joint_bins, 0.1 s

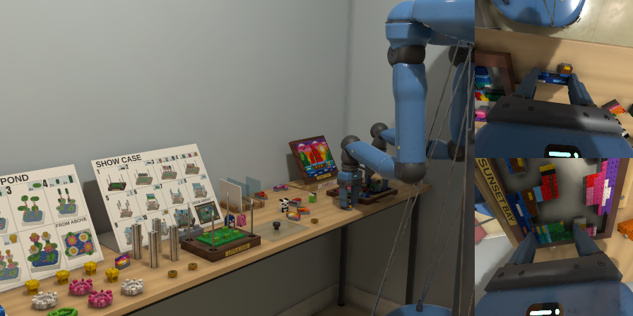R joints -12 -8 112 0 -104 102, 380 -153 40, 1 0 -100, 100 1 1, 72. L joints -20 -14 115 0 -101 16, 328 126 26, -1 0 -100, 6 100 0, 59. Torso joints 661. Base. Camera -747 1731 603, 71 -67 -21, -69 -73 0

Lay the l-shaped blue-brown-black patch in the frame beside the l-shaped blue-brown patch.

128 128 129 128 127 128 196 128 128 130 128 126 128 137 128 128 128 128
